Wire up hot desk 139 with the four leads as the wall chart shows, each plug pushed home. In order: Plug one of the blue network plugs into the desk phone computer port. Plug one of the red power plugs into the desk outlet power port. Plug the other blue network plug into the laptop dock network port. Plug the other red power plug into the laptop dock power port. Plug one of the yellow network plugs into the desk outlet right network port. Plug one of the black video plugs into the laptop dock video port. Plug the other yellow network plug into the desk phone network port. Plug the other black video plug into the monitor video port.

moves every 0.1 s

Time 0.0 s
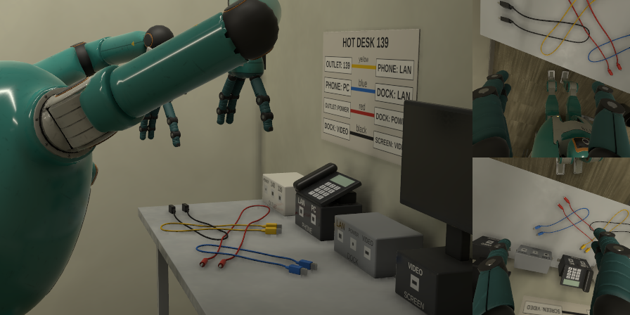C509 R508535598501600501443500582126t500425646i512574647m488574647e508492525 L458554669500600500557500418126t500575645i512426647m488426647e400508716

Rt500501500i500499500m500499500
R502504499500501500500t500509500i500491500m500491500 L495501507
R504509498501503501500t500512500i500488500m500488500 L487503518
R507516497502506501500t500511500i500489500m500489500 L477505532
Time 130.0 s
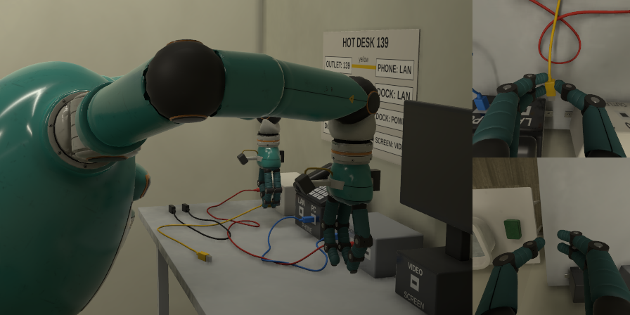C509 R545575498500600500470500595019t500482645i512517647m488517647e488508450 L524599687500600501471499596008t500512644i512488645m488487646e452525705

hold
L491499503500502500500
L481497508499504499500
L474496519497507498500
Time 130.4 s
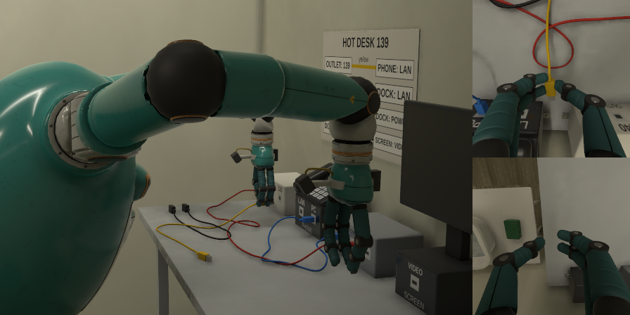C509 R545575498500600500470500595019t500482645i512517647m488517647e488508450 L519598689501600500475500597008t500512644i512488645m488487646e448524707

L473497530496509498500
L483500539496509498500
L497504543497507498500
L512507541e509505498
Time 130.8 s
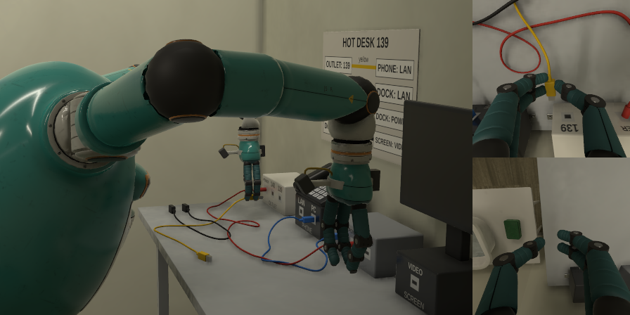C509 R545575498500600500470500595019t500482645i512517647m488517647e488508450 L514599707503600494486506599008t500512644i512488645m488487646e438523710

L522508535
L521507522500500500500
L514505511
L507502504
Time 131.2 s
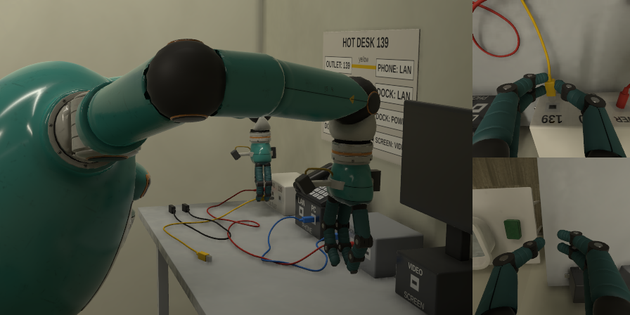C509 R545575498500600500470500595019t500482645i512517647m488517647e488508450 L522601715503600494486506599008t500512644i512488645m488487646e446527707

hold
hold
hold
L504501501499501499500t500477488i500517493m500518492
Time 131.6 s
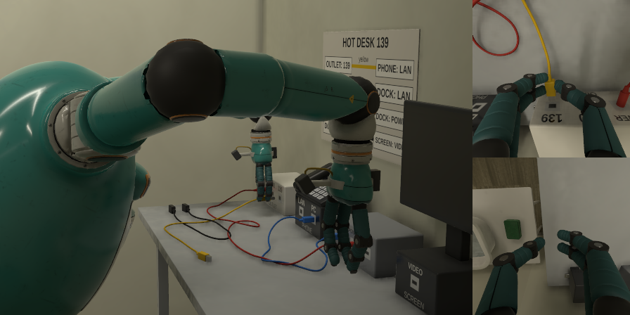C509 R545575498500600500470500595019t500482645i512517647m488517647e488508450 L522601715503600494486506599008t500512644i512488645m488487646e447527707

L507502501t500476487i500518492m500519492
L508502501499501499500t500475486m500520491
L507501502
L506500502
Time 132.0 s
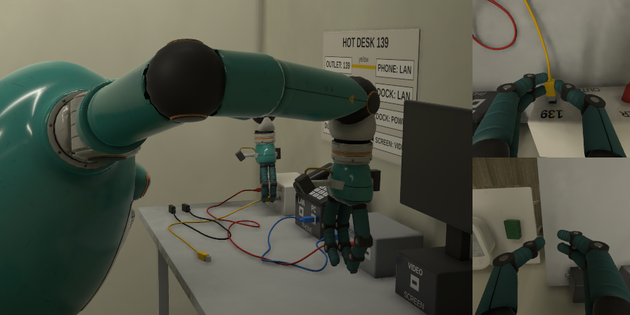C509 R545575498500600500470500595019t500482645i512517647m488517647e488508450 L525602716504600493488507599008t500512644i512488646m488486646e450528706

L505500501
L504500501
L505500501500499499500
L508500502501497497500
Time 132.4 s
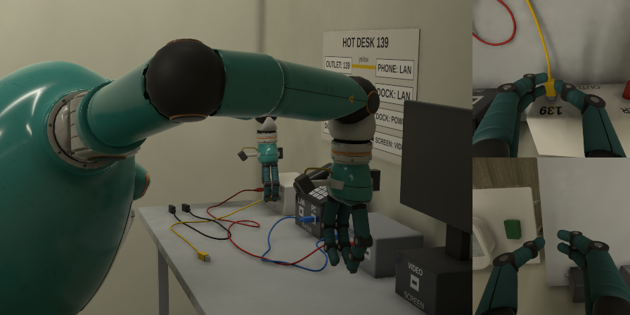C509 R545575498500600500470500595019t500482645i512517647m488517647e488508450 L527602716505600493487507599008t500512644i512487646m488486646e451529706

L511500503502496495500
L512500504
L514499504
L511500503
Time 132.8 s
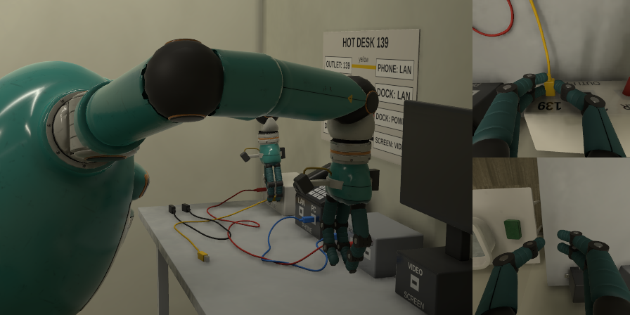C509 R544575498500600500470500595019t500482645i512517647m488517647e488508450 L529602717507600495484507599008t500511644i512487646m488486646e452530705

hold
L506500501
L502500500
L502500500500499498500
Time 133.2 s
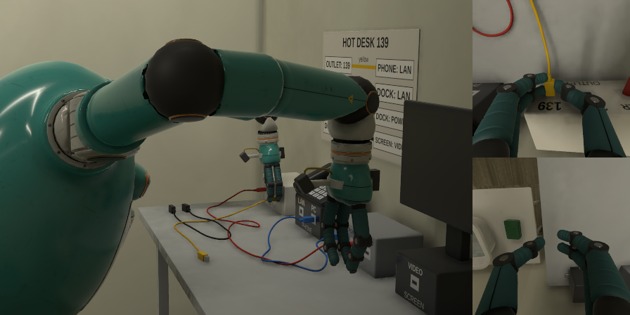C509 R545575498500600500470500595019t500482645i512517647m488517647e488508450 L529602717509599495484506599008t500511644i512487646m488486646e451529705

hold
hold
L503500499t500479489i500517493m500518492
L502500499t500490495i500507497m500509496
L502500498t500504500i500497500m500499500
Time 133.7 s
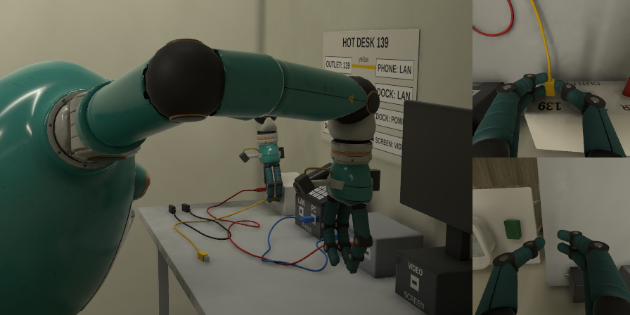C509 R545575498500600500470500595019t500482645i512517647m488517647e488508450 L529602717509599495484507598009t500513644i512487646m488486646e451529706

Lt500508501i500493501m500495500
L501499498t500509501i500492501m500494500
L499497499t500507501i500493501
L495491499t500503501i500498501m500498501
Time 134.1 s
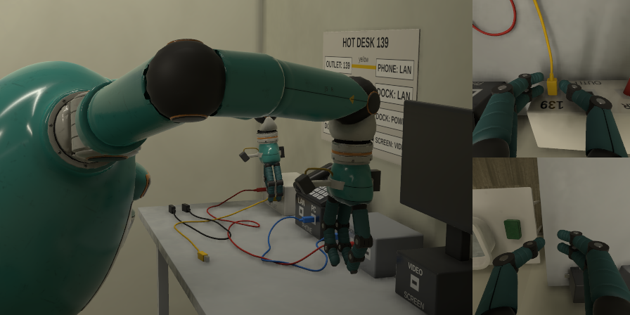C509 R545575498500600500470500595019t500482645i512517647m488517647e488508450 L529601716510599495484507598024t500522645i512480647m488480646e450529706

L489483497m500499500
L473474492t500493498i500506498m500505499
L456471487501500501500t500497500i500503500m500502500
L446476485502500503500t500492497i500507498m500506499
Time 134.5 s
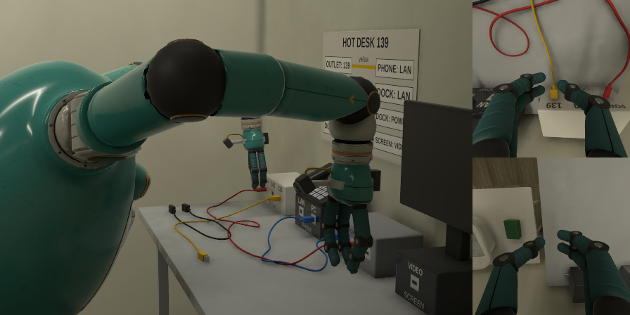C509 R545575498500600500470500595019t500482645i512517647m488517647e488508450 L515590712509599496484505598018t500518645i512483646m488483646e438521710

L441485483502501505500t500501500i500499500m500499500
L440492482502501506500t500501501m500499501
L442495482502500506500i500497501m500498501
L453496486502500505500
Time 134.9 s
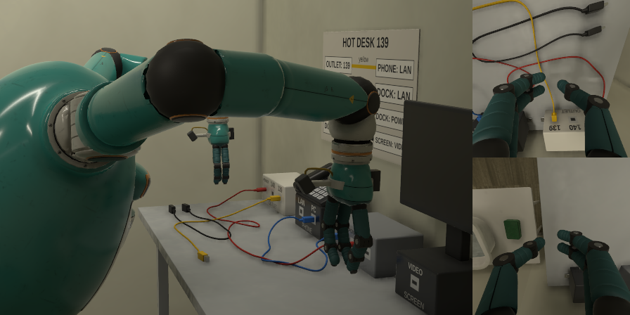C509 R545575498500600500470500595019t500482645i512517647m488517647e488508450 L490587705502600500484500599019t500518646i512483646m488482647e417512710

L468496490
L484498495
L495500498
hold
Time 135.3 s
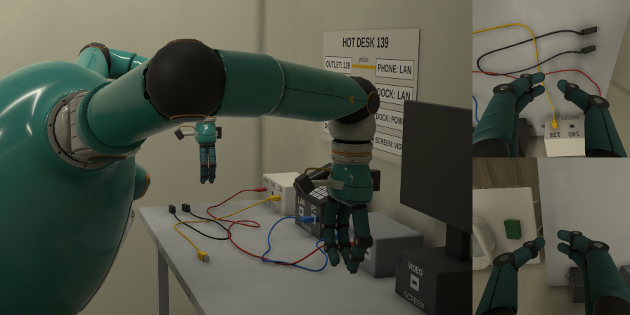C509 R545575498500600500470500595019t500482645i512517647m488517647e488508450 L484586703501600500484500599019t500518646i512482647m488482647e410509709

hold
hold
L500500499499500500500
L501500497498500499500
L503501494496499498500
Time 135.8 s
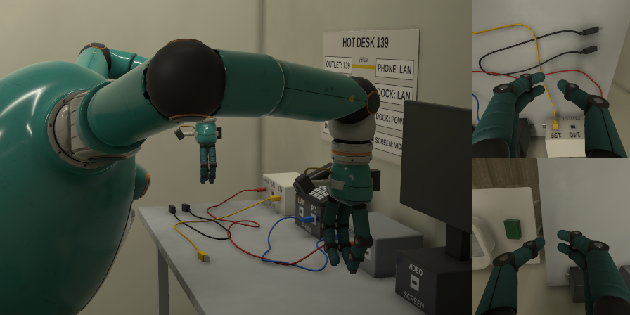C509 R545575498500600500470500595019t500482645i512517647m488517647e488508450 L484586703501600499484502599019t500518646i512482647m488482647e410509709

L504501490494499498500
L506501486492498497500
L508500483490498495500
L509499480489497494500
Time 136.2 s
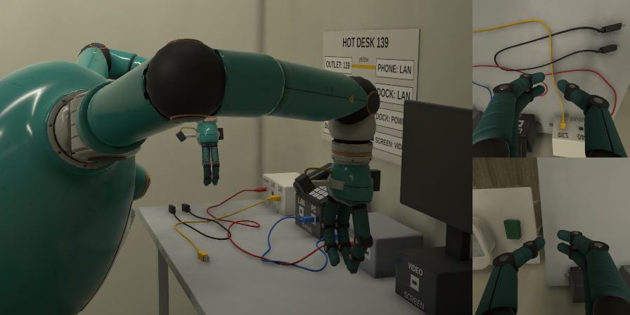C509 R545575498500600500470500595019t500482645i512517647m488517647e488508450 L487586697506599487482514597019t500518646i512482647m488482647e410509709

L511497478487496493500
L513495477485495492500
L516493477484493492500
L519490477483491491500
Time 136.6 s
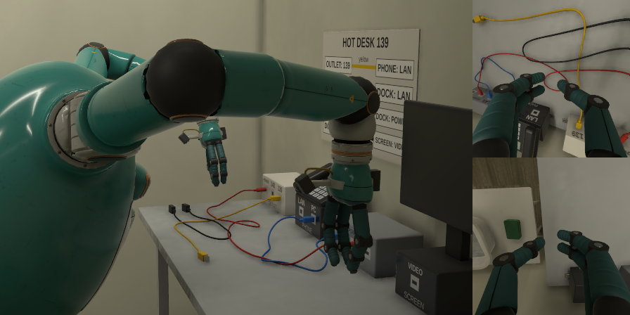C509 R545575498500600500470500595019t500482645i512517647m488517647e488508450 L493584686519593468477536590019t500518646i512482647m488482647e409509709

L521487478482490490500
L523484480481488489500
L526481485481485488500
L528479491481483488500
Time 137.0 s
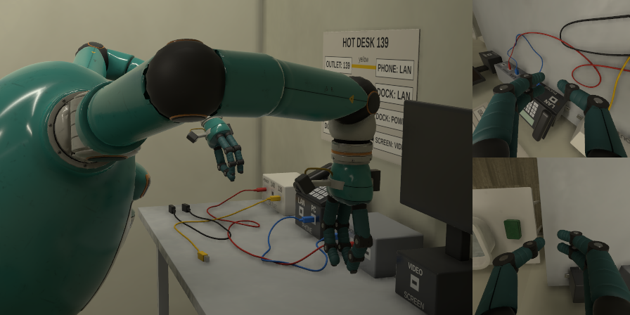C509 R545575498500600500470500595019t500482645i512517647m488517647e488508450 L503577677540576450470563571019t500518646i512482647m488482647e408508709

L529477498482481489500
L529477506482478490500
L528478514482475491500
L527481523483473492500
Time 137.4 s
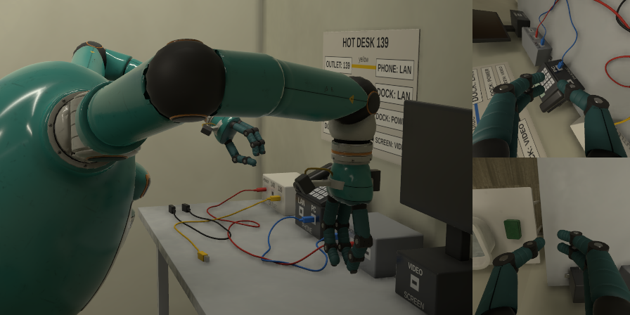C509 R545575498500600500470500595019t500482645i512517647m488517647e488508450 L517566679567555450462583540019t500518646i512482647m488482647e407508708

L524484532484471493500
L519490539485469496500
L512496545486468499500
L506503551487466501500
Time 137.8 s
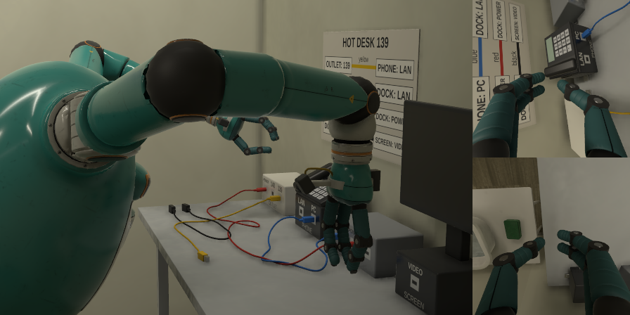C509 R545575498500600500470500595019t500482645i512517647m488517647e488508450 L525562697588541475457590501019t500518646i512482647m488482647e405507708

L499510555489466504500
L493516560491466506500
L487520566495465509500
L482522569500467513500
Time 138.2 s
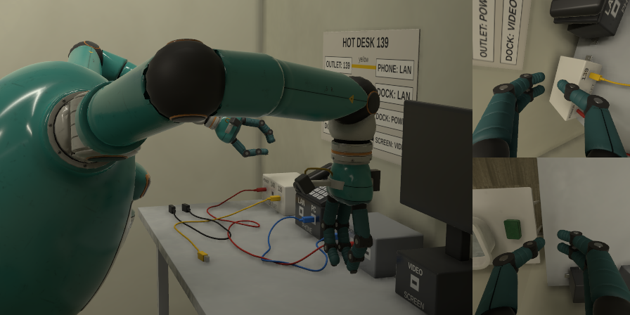C509 R545575498500600500470500595019t500482645i512517647m488517647e488508450 L523568724586549516458585467019t500518646i512482647m488482647e404508708

L475525566503470518500
L469526560503473522500
L464526550501477524500
L461524537498481526500
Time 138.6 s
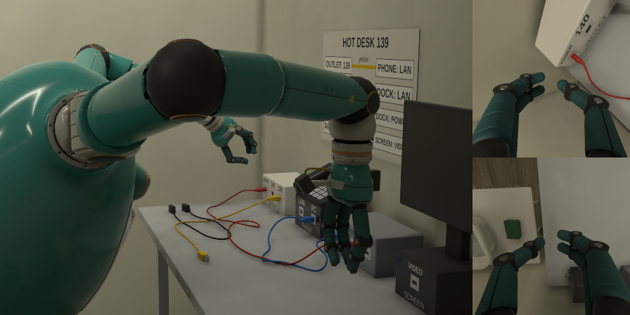C509 R545575498500600500470500595019t500482645i512517647m488517647e488508450 L509580751554570547450571451019t500518646i512482647m488482647e409510709

L459523523494485527500
L460521511491488528500e516505502
L462517501488492527500e515502501
L467512492485496525500
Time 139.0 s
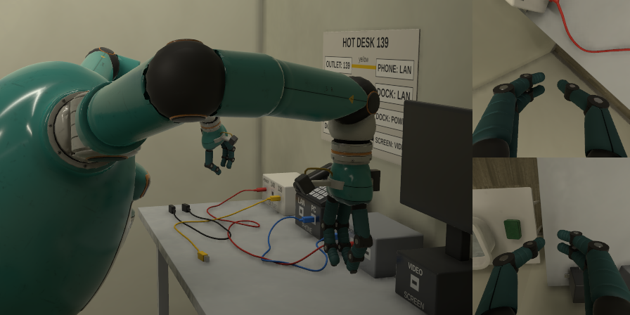C509 R545575498500600500470500595019t500482645i512517647m488517647e488508450 L492589757518588545438545436019t500518646i512482647m488482647e414512710

L469510486483499523500
L473506482482502521500
L477502479481503518500
L482498477481504515500
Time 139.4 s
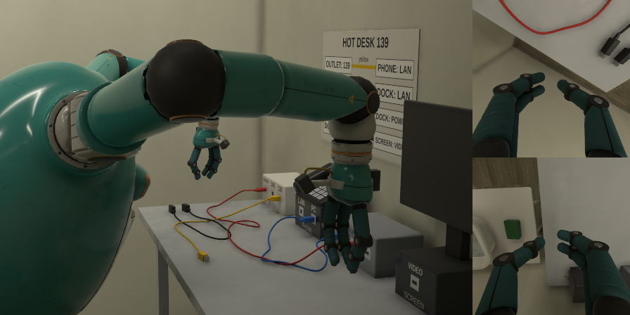C509 R545575498500600500470500595019t500482645i512517647m488517647e488508450 L477592749484597518429501430019t500518646i512482647m488482647e420513711

L486495477481505512500
L489493479481505510500
L491493480483505508500
L493493482485505506500
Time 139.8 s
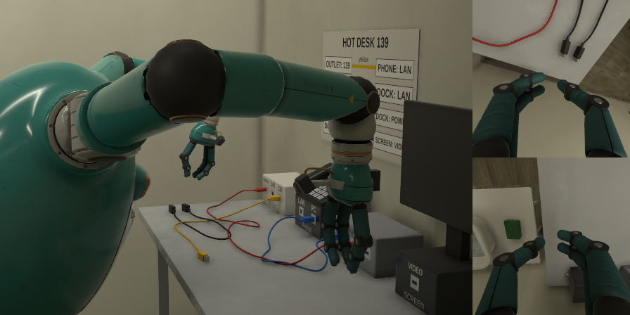C509 R545575498500600500470500595019t500482645i512517647m488517647e488508450 L471589738469595493426471439019t500518646i512482647m488482647e424515711

L495492485486504505500e510499499
L497492488488503503500
L498493490491503502500
L498496493494502502500
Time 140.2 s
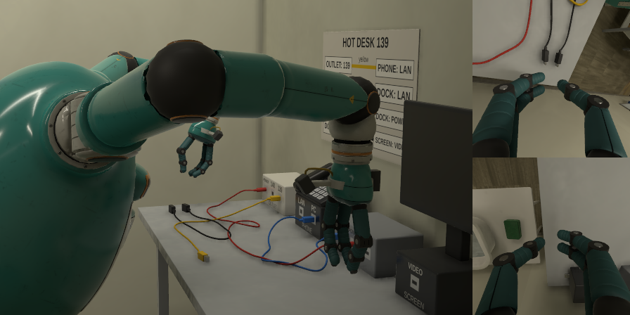C509 R545575498500600500470500595019t500482645i512517647m488517647e488508450 L469586732463590478425457450019t500518646i512482647m488482647e426514711

L499498496496501501500
L500499499
hold
hold
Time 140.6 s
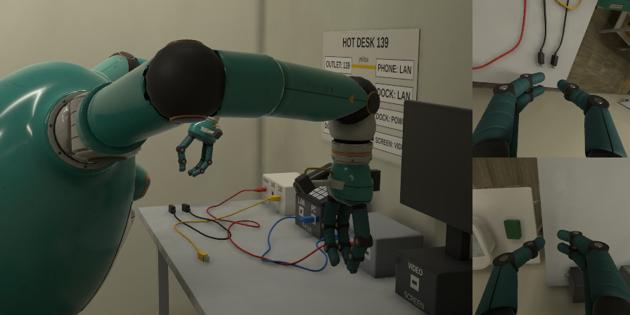C509 R545575498500600500470500595019t500482645i512517647m488517647e488508450 L469585731462589475425455452019t500518646i512482647m488482647e427515711

L500514500t500499500
L500527500i500502500m500502500
L500530500
L500524501501500500500i500501500
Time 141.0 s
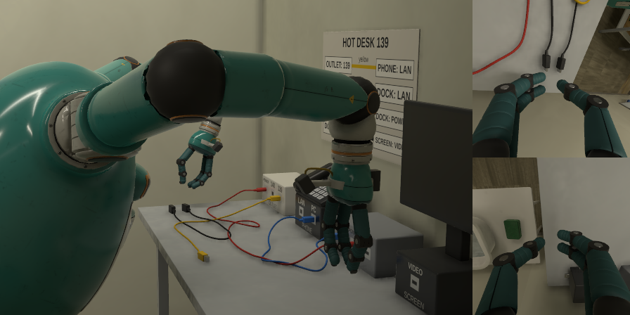C509 R545575498500600500470500595019t500482645i512517647m488517647e488508450 L469595731462589476425455452017t500517646i512484647m488484647e429518711

L500514500
L500505500
hold
hold
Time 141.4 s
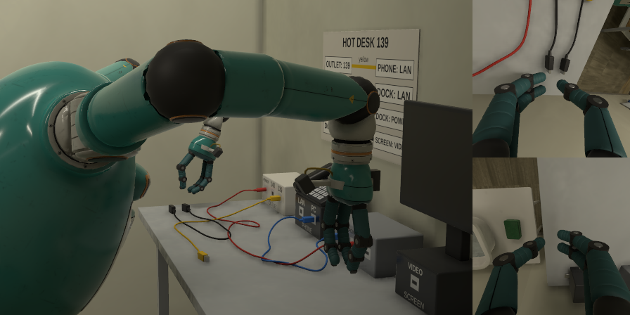C509 R545575498500600500470500595019t500482645i512517647m488517647e488508450 L469598731462589476425455452016t500517646i512484647m488484647e430519711

L505507494500501499500
L509515487
L510520486499501500500
L508520488
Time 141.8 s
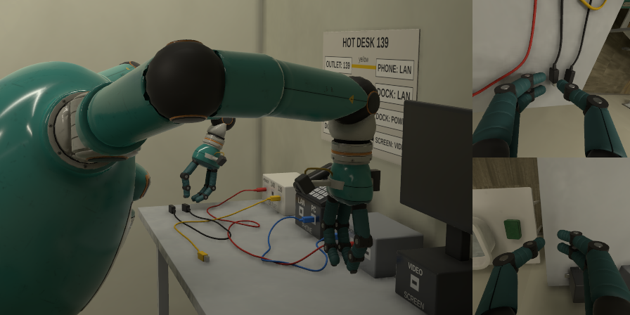C509 R545575498500600500470500595019t500482645i512517647m488517647e488508450 L473604727462589476424455453016t500517646i512484647m488484647e432521711

L504516493
L500509497499500501500
L497505499
L496504498
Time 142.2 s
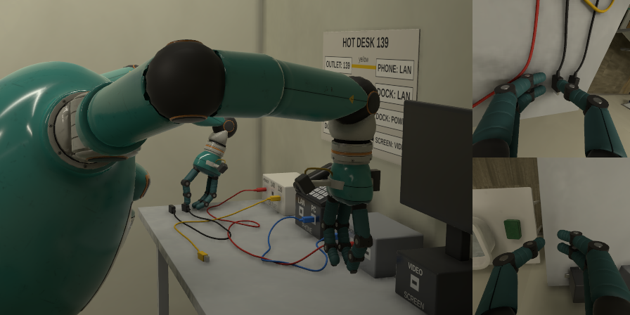C509 R545575498500600500470500595019t500482645i512517647m488517647e488508450 L472608725461589475425454453017t500518646i512484647m488484647e434523711

L496504497
L495505497
L494506496501500499500
L493506496502500498500
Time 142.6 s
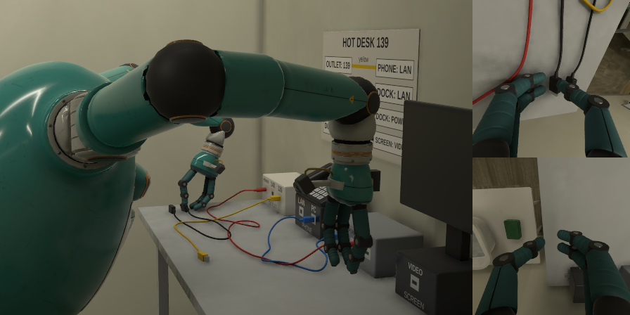C509 R545575498500600500470500595019t500482645i512517647m488517647e488508450 L470608724462589476424455453017t500518645i512484647m488484647e432522711

L493507496503501496500
L494507497504501493500
L495507497505500491500
L494504497506499490500t500496499m500499500
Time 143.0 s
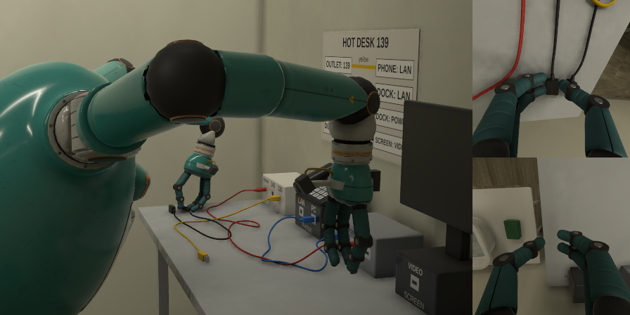C509 R545575498500600500470500595019t500482645i512517647m488517647e488508450 L469610723471594482420466451018t500520646i512485646m488485646e424519712

L494503497507500489500
L494503497507500489500t500496499
L495504497507500489500t500496499m500499501
L495504497507500489500
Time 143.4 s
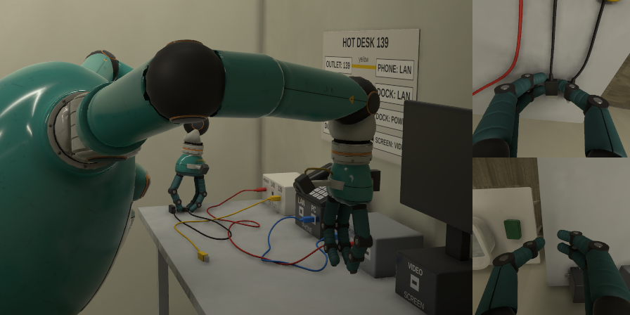C509 R545575498500600500470500595019t500482645i512517647m488517647e488508450 L467611722488599493416486448017t500518646i512484646m488484646e413514711

L495504497507500489500i500499501
L496504498505500491500i500499501m500500501
L497504498503500495500t500497499i500499501m500500501
hold
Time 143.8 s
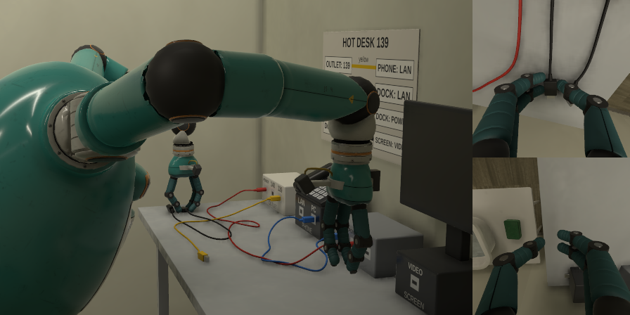C509 R545575498500600500470500595019t500482645i512517647m488517647e488508450 L466611721499600500415499448017t500517645i512483647m488482647e406510709

Lt500498499i500504500
Lt500499500i500506500
Li500501500m500501500
Lt500491497i500506498m500507498
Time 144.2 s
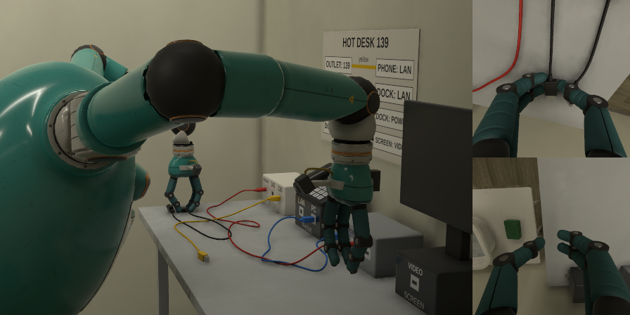C509 R545575498500600500470500595019t500482645i512517647m488517647e488508450 L466611721500600500415500448016t500517646i512485647m488482647e405510709

Lt500482492i500511495m500514495
Lt500477488i500517492m500519492
L499502500t500478489i500516493
L499498500
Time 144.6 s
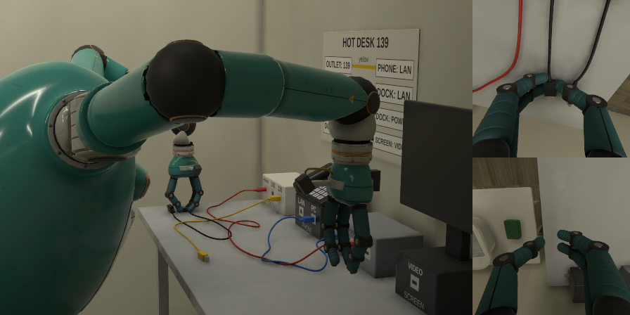C509 R545575498500600500470500595019t500482645i512517647m488517647e488508450 L466611721499600500415499448011t500514644i512488645m488483646e406510709

L499492500
L499482500
L499476500
L500476500
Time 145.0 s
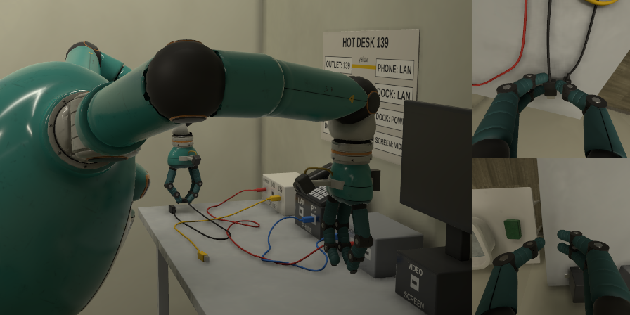C509 R545575498500600500470500595019t500482645i512517647m488517647e488508450 L466603721499600500415499448011t500514644i512488645m488483646e403508708

L500478500
L500481500
L500484500
L500491500
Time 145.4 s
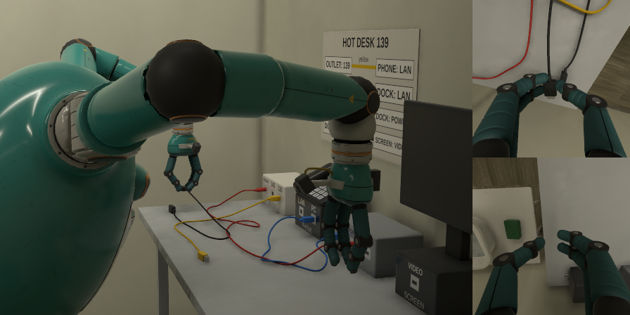C509 R545575498500600500470500595019t500482645i512517647m488517647e488508450 L466596721499600499415499448011t500514644i512488645m488483646e399506706

hold
hold
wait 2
B500498500
B500492500
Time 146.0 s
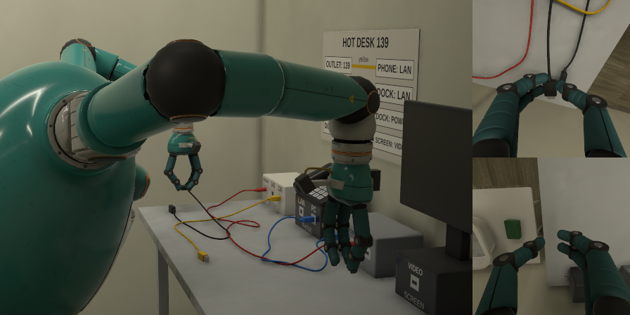C509 R545575498500600500470500595019t500482645i512517647m488517647e488508450 L466596721499600499415499448011t500514644i512488645m488483646e399506706

B500484500
B500476500
B500472500
B500471500
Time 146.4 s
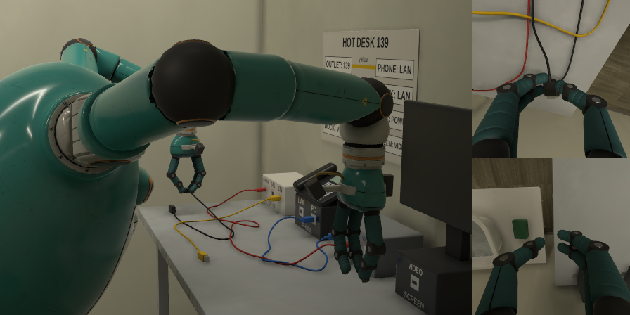C509 R547575489500600500470500595019t500482645i512517647m488517647e491508441 L469595712499600499415499448011t500514644i512488645m488483646e402506697

B500473499
B500478499
B500486500
hold
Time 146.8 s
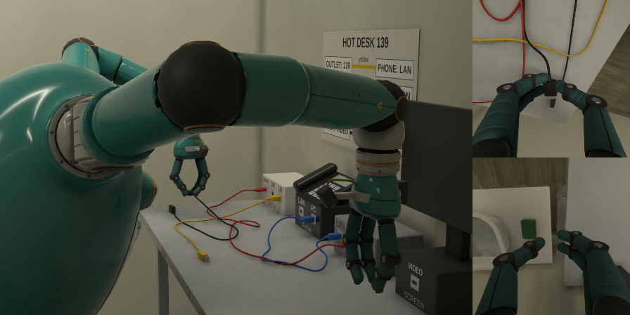C509 R550576479500600501470499596019t500482645i512517647m488517647e494508431 L472595702499600500415499448011t500514644i512488645m488483646e405506688

hold
hold
hold
hold
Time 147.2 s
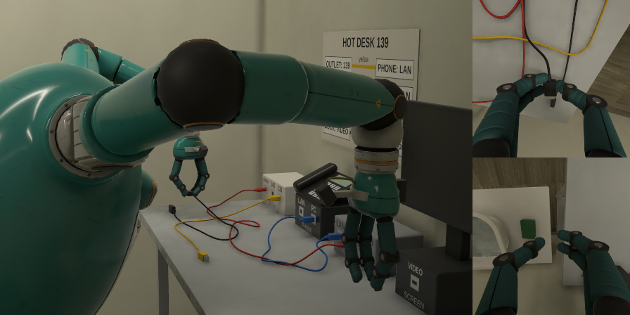C509 R550575480500600500470500596019t500482645i512517647m488517647e494508432 L472595703499600499415499448011t500514644i512488645m488483646e405506688

hold
hold
hold
L510496492500503500500
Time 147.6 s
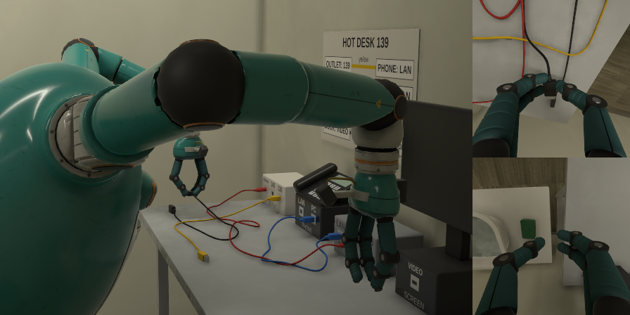C509 R550575480500600500470500595019t500482645i512517647m488517647e494508431 L472595703499600499415499448011t500514644i512488645m488483646e405506688

L521492482500508500500
L532489471501515500500
L541486463501520499500
L544485458501524498500
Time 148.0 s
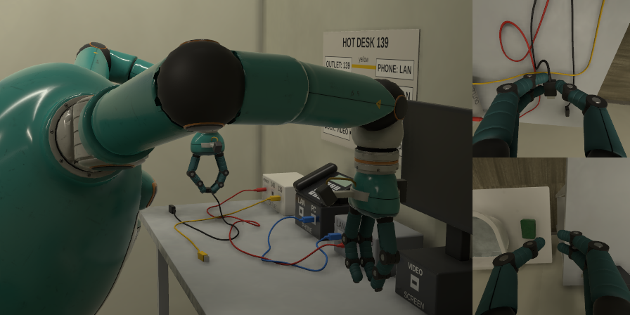C509 R550575480500600500470500596019t500482645i512517647m488517647e494508431 L487590689500600501404500470011t500514644i512488645m488483646e413509690

L542487456501527498500
L540489455501530498500
L536491454500531498500
L532493453500531498500e538506499
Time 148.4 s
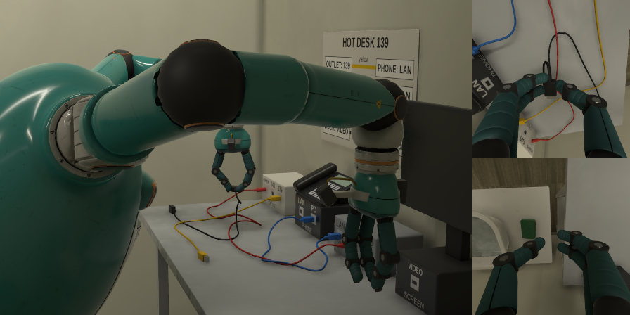C509 R550575480500600500470500595019t500482645i512517647m488517647e494508431 L504585669503600501401503515011t500514644i512488645m488483646e429513692

L528496452500531498500e540505496
L525499451499531498500e539505494
L523501450499530498500
L521503449499531498500
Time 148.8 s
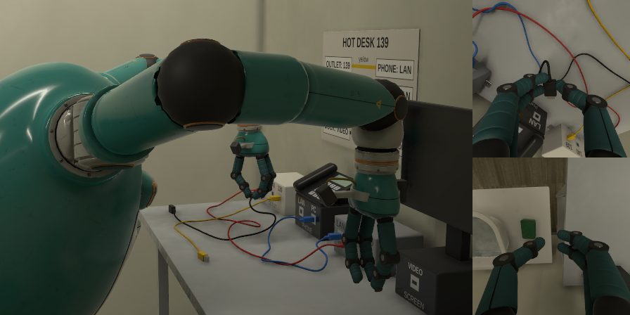C509 R550575480500600500470500596019t500482645i512517647m488517647e494508431 L515585647506600498419505558011t500514644i512488645m488483646e446516690

L520504448499531498500
L521506446499530498500
L523507444499530498500
L524508443498528498500e546511474
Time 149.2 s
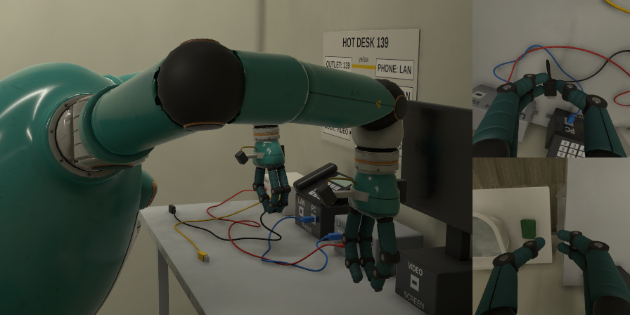C509 R550575480500600500470500596019t500482645i512517647m488517647e494508431 L524587623506600494454508588011t500514644i512488645m488483646e466521682

L525509443498526498500e546509468
L528509446498523499500
L532509447498519499500
L536513451499510499500
